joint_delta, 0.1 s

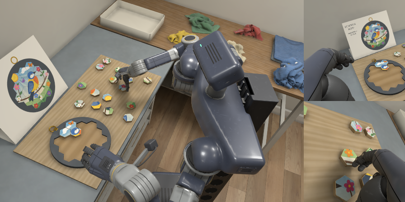R joints 98 83 -108 121 36 -78 93, 350 -450 57, 1 0 -100, 50 -86 1, 82, tips 15 -2 124, 24 95 125, 6 95 125, -10 40 66, -21 39 59. L joints 62 76 -23 107 105 -102 28, 377 216 385, -2 -50 -87, -89 41 -21, 96, tips 15 12 123, 21 -106 124, 4 -106 125, -13 -107 122, -28 -104 102. Torso joints 528. Base. Camera 345 646 1122, -11 -67 -73, -99 2 13

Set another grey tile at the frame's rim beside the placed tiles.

R497496501491505488506499t500500500i500500500m500500500r500500500l500500499 B500500500
